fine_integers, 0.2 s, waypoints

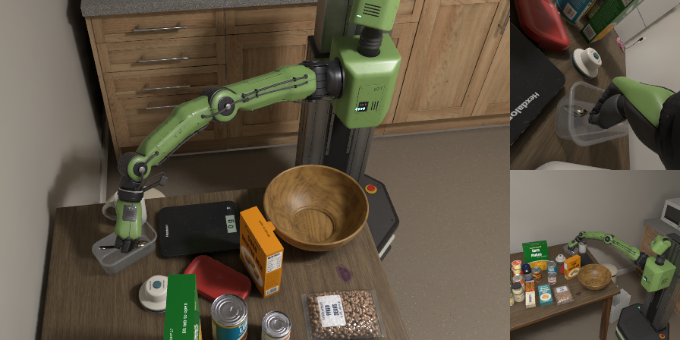R 489 -743 30, 1 -29 -96, 100 -1 2, 0, tips 15 41 124, 17 51 125, 6 44 73, -10 40 64. Camera 1406 -569 1255, -68 12 -72, 15 99 2
48934,-74342,3002,20737,20444,-2849,0,1473,4085,12420,1667,5094,12525,649,4377,7276,-1007,4031,6439

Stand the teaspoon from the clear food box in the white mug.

48973,-74271,4085,20687,20588,-2895,0,1571,5274,11976,1867,3918,12073,649,4376,6986,-1007,4029,6147
